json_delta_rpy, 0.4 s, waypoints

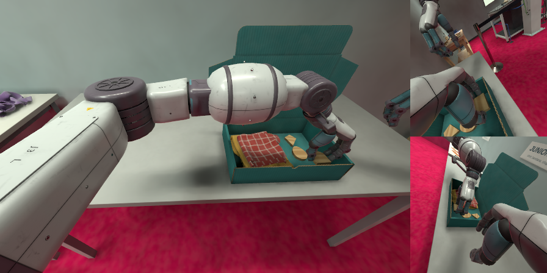R 564 -636 206, 0 0 -100, 58 81 0, 50, tips 21 23 153, 30 93 155, 6 93 154. L 563 -421 89, -4 -2 -100, 1 100 -2, 44, tips 22 -27 153, 30 -91 154, 6 -91 154. Base. Head -5 42. Camera 247 -8 490, 74 -7 -67, -9 -100 0

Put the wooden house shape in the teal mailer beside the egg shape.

{"right": {"position": {"x": 0.3, "y": 0.5, "z": 0.6}, "thumb": {"thumb_x": -0.1, "thumb_y": 0.1, "thumb_z": 0.0}, "index": {"index_x": 0.0, "index_y": -0.1, "index_z": 0.0}}, "left": {"position": {"x": 5.2, "y": 0.3, "z": -15.0}, "rotation": {"roll": -0.7, "pitch": -0.4, "yaw": 0.0}, "grip": 0.25, "thumb": {"thumb_x": 0.6, "thumb_y": -7.1, "thumb_z": -1.0}, "index": {"index_x": -0.1, "index_y": 4.4, "index_z": -0.8}, "middle": {"middle_x": 0.0, "middle_y": 1.9, "middle_z": -0.7}}, "base": {"forward": 0.1, "left": 0.0, "turn_left": 0.0}, "head": {"pan": -0.1, "tilt": -0.1}}
